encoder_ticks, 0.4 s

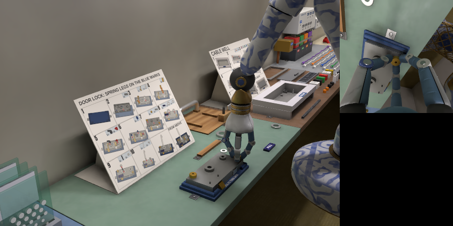R joints 9 25 11 131 -8 25 -154, 400 13 872, 0 2 -100, -95 31 1, 16, tips 0 -17 146, 14 7 146, -13 7 146. Torso joints 549. Base. Camera 136 1042 1426, 41 -84 -36, -90 -43 -2
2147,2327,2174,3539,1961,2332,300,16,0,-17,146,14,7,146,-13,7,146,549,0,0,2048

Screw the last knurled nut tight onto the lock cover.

2046,2326,2063,3538,2065,2329,585,1,0,-5,141,4,-1,140,-3,-2,140,549,0,0,2048
